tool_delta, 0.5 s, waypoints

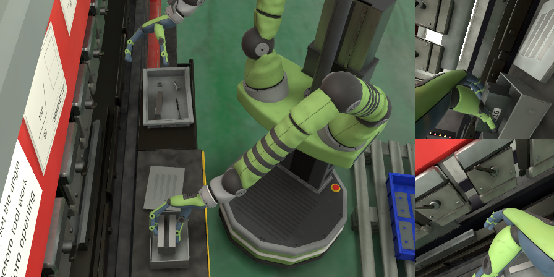R -169 978 1106, -19 60 -78, -90 21 38, 118, tips 15 -28 141, 23 110 144, 6 110 144. L -83 1208 616, -38 73 -56, 92 32 -21, 52, tips 16 -10 148, 24 -77 145, 6 -77 144. Camera 1275, 2 78 63, 100 -2 0

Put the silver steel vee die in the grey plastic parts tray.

R500500500 L499501496500500500485t499470500i497522494m499512496
